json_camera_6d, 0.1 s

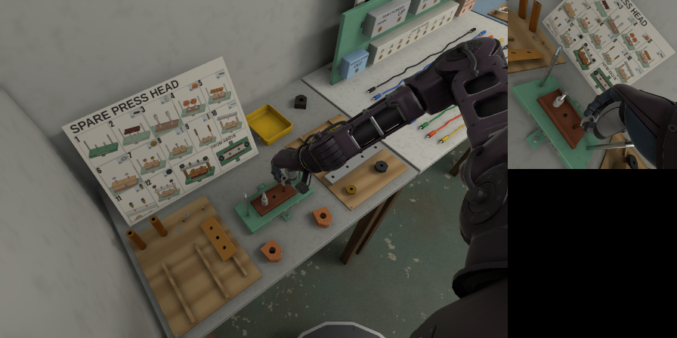R 75 26 783, 6 57 82, -77 -50 40, 9, tips 12 28 104, 20 47 105, 5 51 105, -9 35 50, -18 34 46. Base. Camera 741, -6 -58 -81
{"arm": {"position": [0.075, 0.026, 0.783], "rotation": [-0.640, 0.650, -0.410, -0.766, -0.501, 0.402], "gripper": 0.009, "thumb": [0.012, 0.028, 0.104], "index": [0.020, 0.047, 0.105], "middle": [0.005, 0.051, 0.105], "ring": [-0.009, 0.035, 0.050], "little": [-0.018, 0.034, 0.046]}, "base": [0.000, 0.000, 0.000]}

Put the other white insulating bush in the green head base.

{"arm": {"position": [0.075, 0.028, 0.786], "rotation": [-0.640, 0.650, -0.410, -0.767, -0.501, 0.402], "gripper": 0.000, "thumb": [0.012, 0.032, 0.103], "index": [0.019, 0.046, 0.105], "middle": [0.006, 0.049, 0.104], "ring": [-0.009, 0.035, 0.050], "little": [-0.018, 0.034, 0.046]}, "base": [0.000, 0.000, 0.000]}
